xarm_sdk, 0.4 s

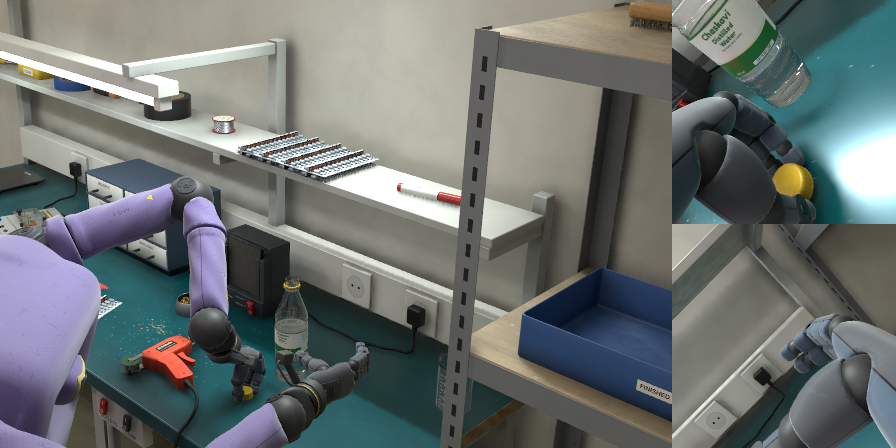R 684 71 166, -11 99 -7, 99 11 0, 83, tips 17 -11 104, 26 92 107, 7 92 107. L 531 198 15, 0 1 -100, -44 -90 -1, 22, tips 16 -13 106, 26 -51 107, 7 -51 107. Camera 637 -1267 937, 3 93 -37, 100 -3 3
right.set_servo_cartesian([684.3, 70.7, 166.1, 179.4, -85.9, 97.1])
right.set_gripper_position(850)
right.move_thumb(16.5, -11.4, 104.0)
right.move_index(26.3, 92.1, 106.5)
right.move_middle(7.2, 92.1, 106.5)
left.set_servo_cartesian([530.9, 198.4, 15.0, -179.6, 0.4, -25.9])
left.set_gripper_position(229)
left.move_thumb(15.9, -13.1, 105.8)
left.move_index(26.3, -50.9, 106.5)
left.move_middle(7.2, -51.0, 106.5)

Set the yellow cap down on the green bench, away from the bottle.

right.set_servo_cartesian([685.3, 71.2, 165.5, 180.3, -85.8, 96.2])
right.move_thumb(16.6, -11.4, 104.4)
right.move_index(26.3, 92.5, 106.5)
right.move_middle(7.2, 92.1, 106.7)
left.set_servo_cartesian([530.3, 196.9, 12.0, -179.9, 0.8, -26.1])
left.set_gripper_position(84)
left.move_thumb(16.5, -20.1, 104.8)
left.move_index(26.3, -45.9, 104.5)
left.move_middle(7.2, -47.9, 105.5)
